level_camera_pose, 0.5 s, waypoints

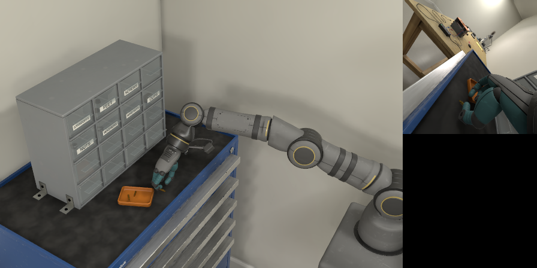R -95 906 1024, -15 99 -3, -61 -12 -79, 7, tips 15 25 90, 15 53 92, 6 36 62. Camera 922, 1 58 82, 100 -1 0
R476726506485599497439488421007t500500500i500500500m500500500

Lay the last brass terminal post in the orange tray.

R476731506484599497439488421007i500499500
